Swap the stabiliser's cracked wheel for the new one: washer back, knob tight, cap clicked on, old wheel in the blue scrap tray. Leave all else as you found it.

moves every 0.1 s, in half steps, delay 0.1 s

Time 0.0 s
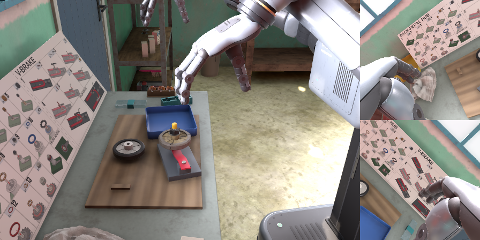C529 R489556506500600500401500484096t517487622i529606624m506607625r482607621e553553577 L515559395500600500599500515096t517513622i529394623m506393625r482393621e600564356

hold
B500500494
B500500479
R500500502 L500500502 B500500460
R500500506 B500500446
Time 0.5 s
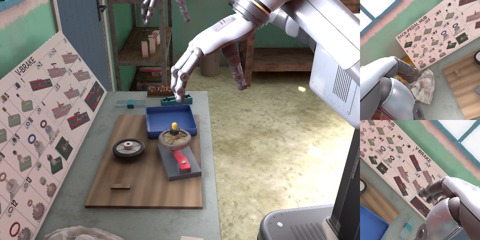C529 R491556514500600501401500489096t517487622i529606623m506607625r482607621e558553581 L510560402500600500600500510096t517513622i529394623m506393625r482393621e594564359

L498498508 B500500444
R502500504 B500500453
B500500470
R500498494 L502500494
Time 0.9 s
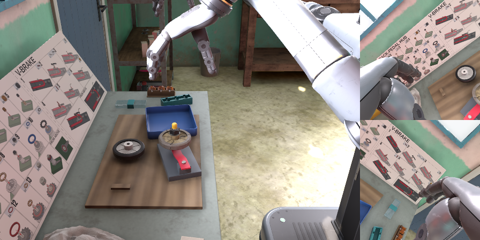C529 R497556536500600500400500504096t517487622i529606623m506607625r482607621e574553592 L500559422500600500600500495096t517513622i529394623m506393625r482393621e576564367

R498498492 L502500492
hold
hold
hold
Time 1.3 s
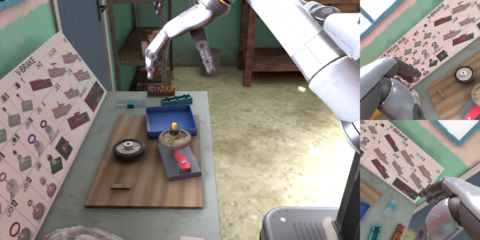C529 R496556535500600500400500503096t517487622i529606623m506607625r482607621e573553592 L500559421500600500600500496096t517513622i529394623m506393625r482393621e577564366

hold
hold
hold
hold
